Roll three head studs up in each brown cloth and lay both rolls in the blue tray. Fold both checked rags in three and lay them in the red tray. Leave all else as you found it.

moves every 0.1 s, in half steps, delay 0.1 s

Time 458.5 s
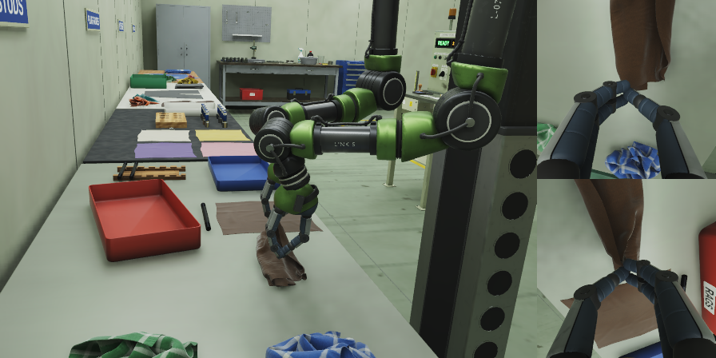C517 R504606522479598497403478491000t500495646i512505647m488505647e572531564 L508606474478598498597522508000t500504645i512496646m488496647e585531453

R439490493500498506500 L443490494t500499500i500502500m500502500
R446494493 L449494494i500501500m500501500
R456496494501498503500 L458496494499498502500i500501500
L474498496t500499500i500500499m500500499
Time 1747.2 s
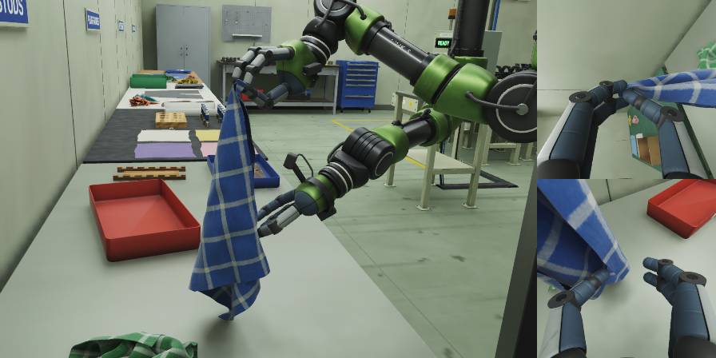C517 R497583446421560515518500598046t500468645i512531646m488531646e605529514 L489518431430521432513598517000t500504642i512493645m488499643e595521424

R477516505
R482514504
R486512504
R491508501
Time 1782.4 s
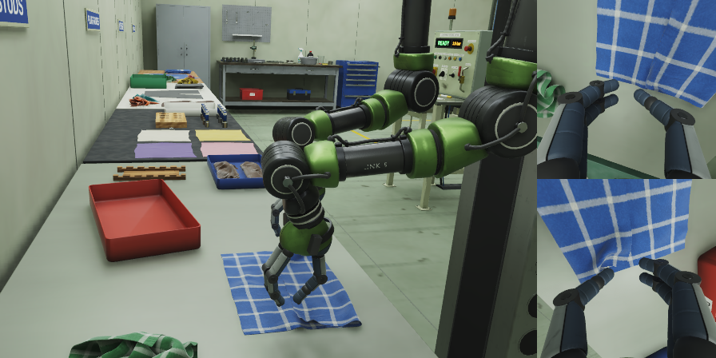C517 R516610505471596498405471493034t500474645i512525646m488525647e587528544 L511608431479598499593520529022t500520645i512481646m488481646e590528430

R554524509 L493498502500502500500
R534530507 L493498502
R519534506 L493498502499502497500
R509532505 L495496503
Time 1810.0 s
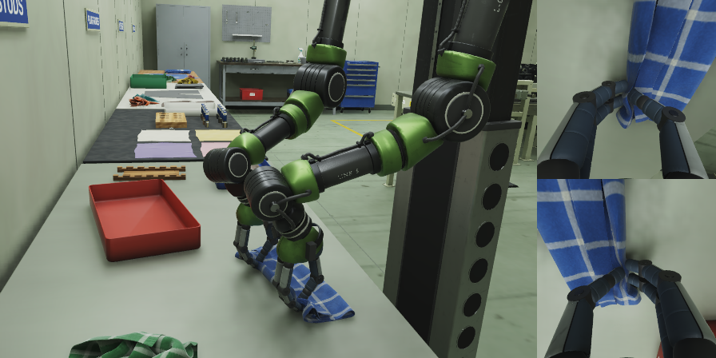C517 R495619488500600500412500453000t500490645i512506647m488507647e530527539 L516619447500600500588500548000t500508644i512495647m488493646e577527453

R507476504494500513500 L505476504493500515500
R509474505493500515500 L507474504491500514500
R511470506492500516500 L509470505491500516500
R512470508491500516500 L513468506491500516500
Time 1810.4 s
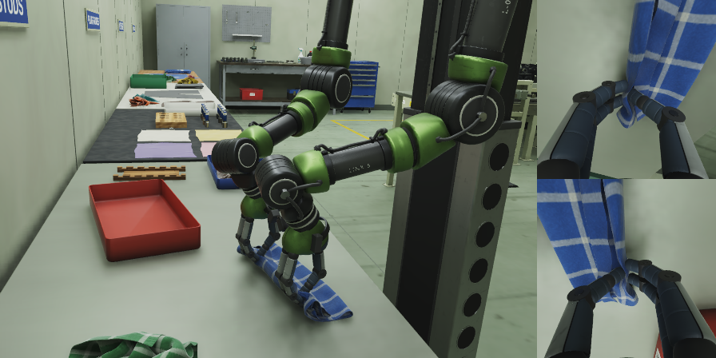C517 R495615489493600497412493453000t500490645i512506647m488507648e535528544 L517616447493600496588508547000t500508644i512495647m488494646e584528454

R513468506490500518500 L515468507492500516500
R513470506491500516500 L515470507493500515500
R513472506493500515500 L513472506493500515500
R513472506494500513500 L513474506494500513500
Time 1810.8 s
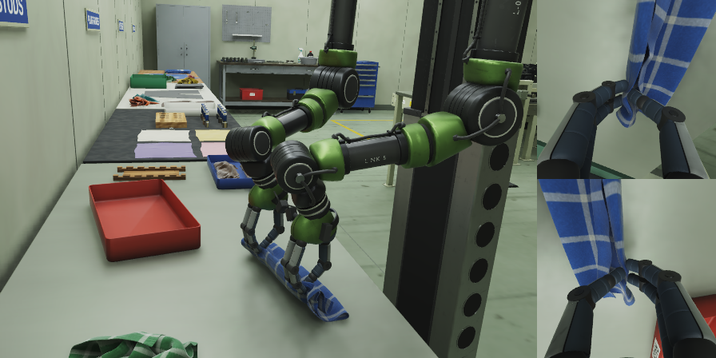C517 R497610490484598492413482454000t500490645i512506647m488507647e542529552 L518610448484598491586518547000t500508644i512495647m488494646e595529456

R512474508494500511500 L513474506494500513500
R514474509494500511500 L513474506494500511500
R514476509494500511500 L515476507494500511500
R513480506494500511500 L513478506494500511500
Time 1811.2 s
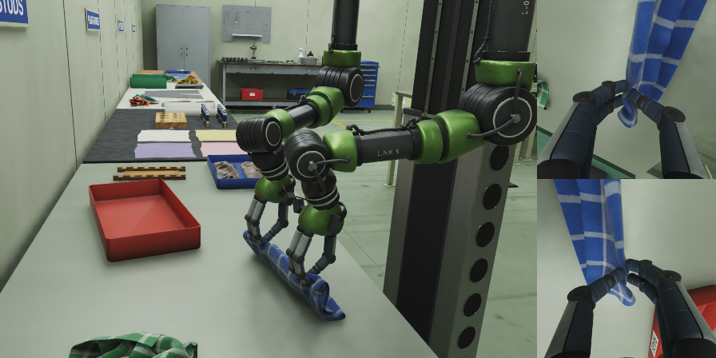C517 R499607491479597489414476454000t500490645i512506647m488507647e544529556 L520607448478597489585524546000t500508644i512495647m488494646e600529456

R511484506495500509500 L513484506495500509500
hold
R505494504 L505494504
hold
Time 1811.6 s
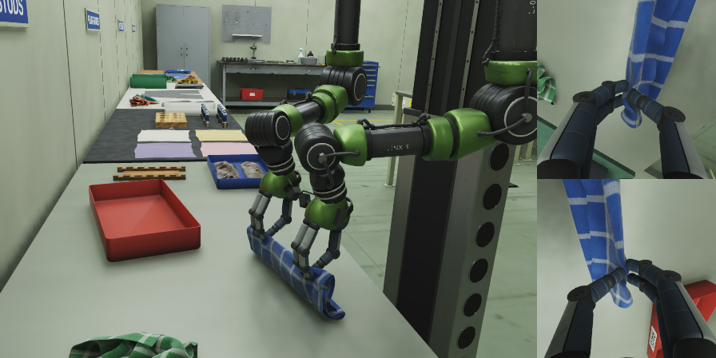C517 R500604491474596487416471455000t500491645i512506647m488507647e547528560 L521604449474596486584529546000t500508644i512495647m488494646e605528457

hold
hold
L502500501
hold
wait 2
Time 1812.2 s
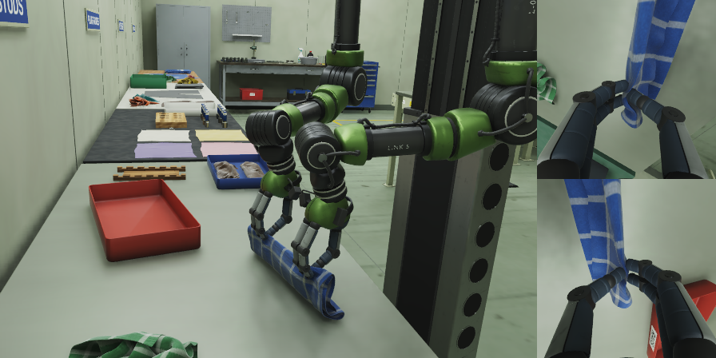C517 R500604491474596487416471455000t500491645i512506647m488507647e547528560 L521604449474596486584529546000t500508644i512495647m488494646e605528457

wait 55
R504494501499500502500 L504494501499500502500
R508488503496500505500 L507490504496500505500
R511482506495500509500 L511482506495500509500
R514476509492498510500 L515476507494500511500
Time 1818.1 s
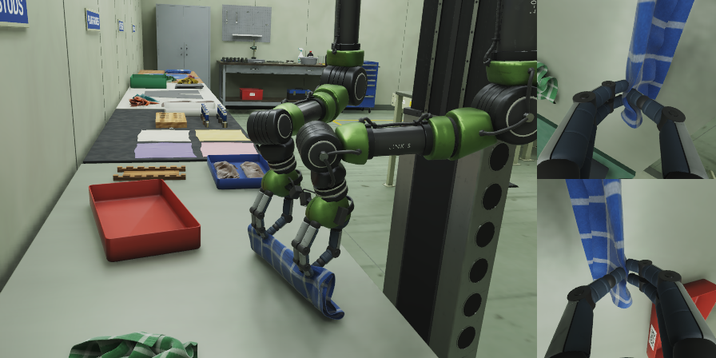C517 R500603491473595486416470455000t500491645i512506647m488507647e548528561 L521604449473595486584531545000t500508644i512495647m488494646e606528457

R514472509492498512500 L516472508494500513500
R514472509492498512500 L515472507494500513500
R513472506494500513500 L515472507492500512500
R511474506494500513500 L513474506492500510500
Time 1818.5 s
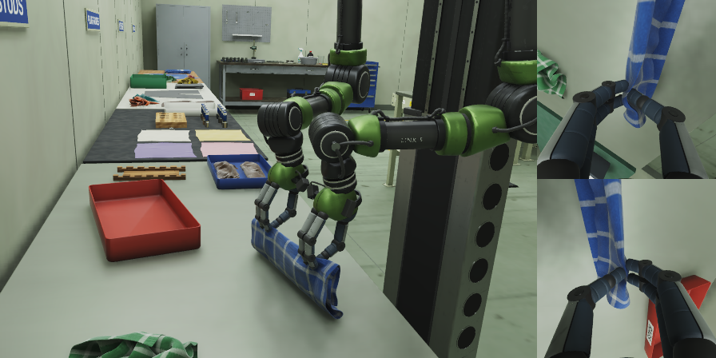C517 R502599493467593482419463455000t500491644i512506647m488507647e551527566 L523599451467593482582537544000t500508644i512495647m488494646e612527457

R509474505494500511500 L511474506494500511500
R509476505494500511500 L509476505494500511500
R509476505494500511500 L507476504494500511500
R509478505494500511500 L507478504494500511500
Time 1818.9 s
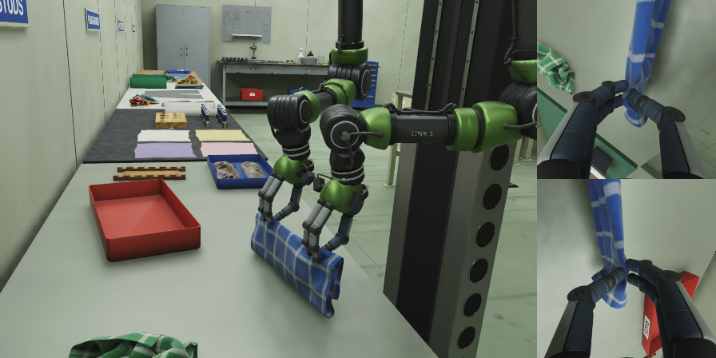C517 R503595493461590479421456457000t500491644i512507647m488507647e553526572 L525595451461590479579544543000t500508644i512495647m488494646e618526456

R506480502495500509500 L505480504495500509500
R505486504 L506484502
R502490501497500503500 L504490501499500504500
hold
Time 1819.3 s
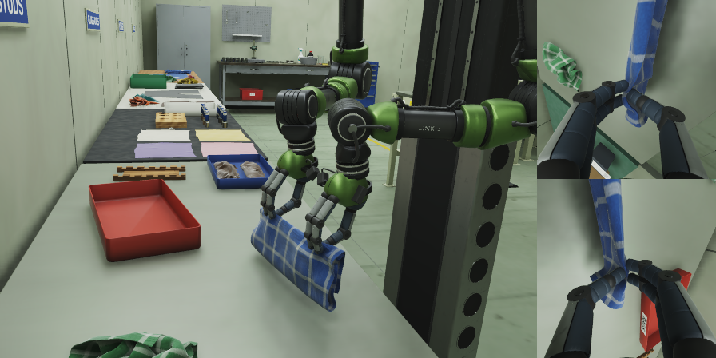C517 R504593493458588477423452458000t500491644i512507647m488507647e553526575 L525592452458588477577548542000t500508644i512495647m488494646e621525455

L502498501499500502500
hold
hold
hold
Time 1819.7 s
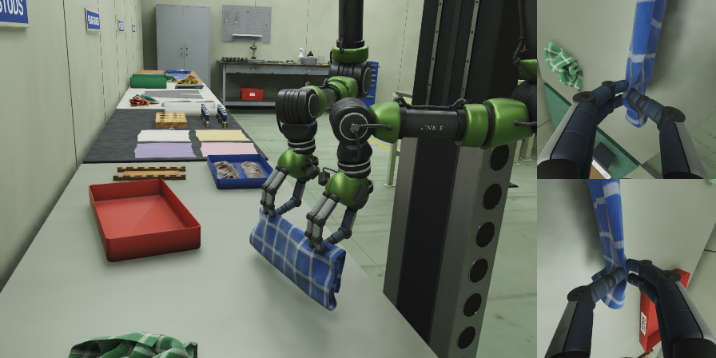C517 R504592493458588476423452458000t500491644i512507647m488507647e554525575 L526592452457587477577549542000t500508644i512495647m488494646e622525455

hold
R498496499499500502500 L496494499499500502500
R492490497499500504500 L493490496
R487482494498500506500 L485482493499500504500
R480476489498500506500 L480478489496500505500
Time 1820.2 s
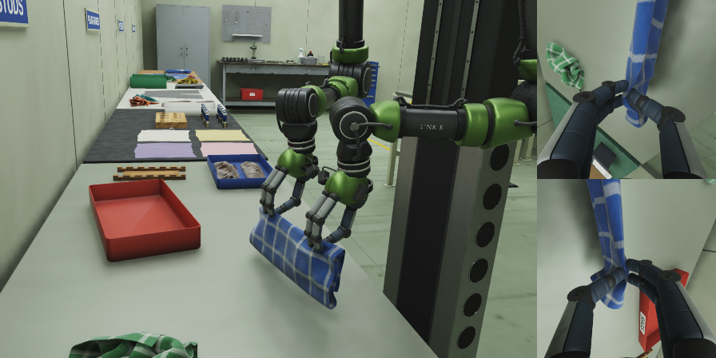C517 R503591493457587476424451458000t500491644i512507647m488507647e554525575 L525591451457587477577549541000t500508644i512495647m488494646e621525455

R477474488497502508500 L477474488496500507500
R475472487497502508500 L475472486496500507500
R473472487496502507500 L475472486495500509500
R471472486495500509500 L473472485495500509500
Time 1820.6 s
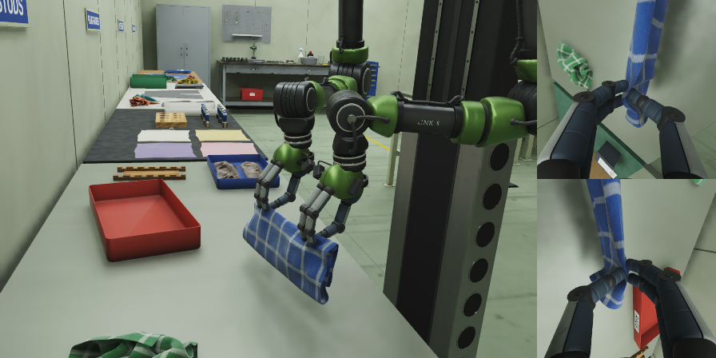C517 R500588491454585475425447459000t500491644i512507647m488507647e553526574 L521588449454585475575553540000t500508644i512495647m488494646e620525456

R471472484495500509500 L473472487495500509500
R471472484497500509500 L471472484496500507500
R471472484497500508500 L471472484496500507500
R470472484497500508500 L470472484
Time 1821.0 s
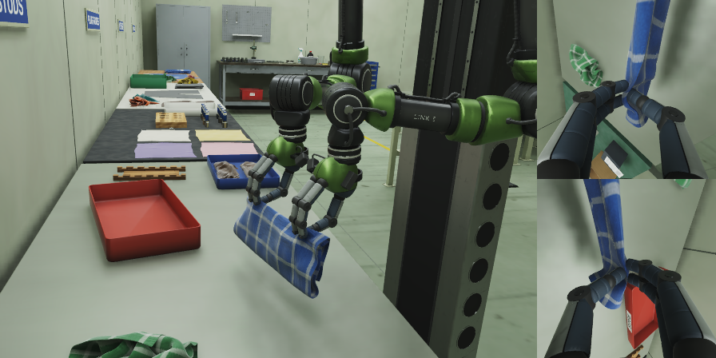C517 R494583488450582473428443461000t500491644i512507647m488507647e553526571 L516583447450582473572557539000t500508644i512495647m488494646e617526456

R468474483 L468472483496500505500
R466474482496500505500 L468472483498500506500
R466474482496500505500 L466474482497500508500
R464474482496500505500 L468474481
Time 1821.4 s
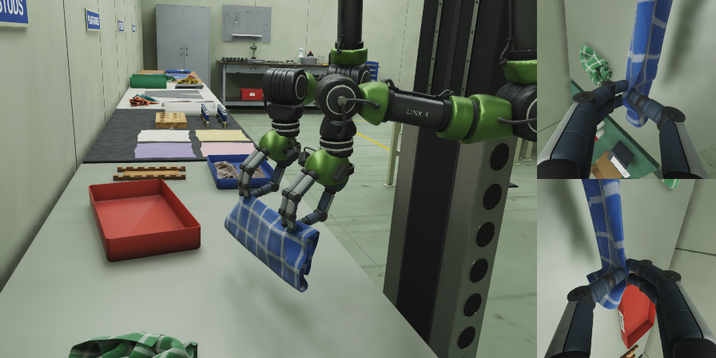C517 R489579485447580472430440462000t500491644i512507647m488507647e551527568 L511579444447580472571560538000t500508644i512495647m488494646e614527457

R464474482498500506500 L466474480496500505500
R464474482497500508500 L465474480496500505500
R463474479 L465474480496500507500
R463474479496500507500 L463474479
